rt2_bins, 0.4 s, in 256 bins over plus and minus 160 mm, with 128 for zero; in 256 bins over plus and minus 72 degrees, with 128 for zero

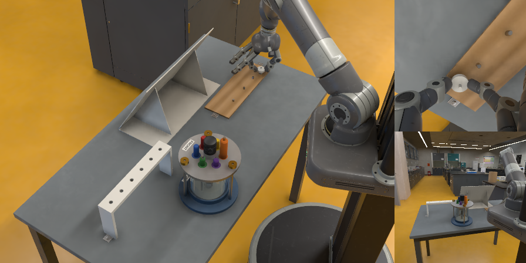R 358 -498 41, 5 2 -100, 96 26 6, 24, tips 0 -26 175, 30 113 167, 0 22 178, -30 115 164. Base. Camera 291 1197 1431, 13 -67 -73, -98 -19 0

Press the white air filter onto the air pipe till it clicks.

0 135 163 153 128 128 125 240 128 128 128 128 125 130 128 128 128 128 120 133 128 128 128
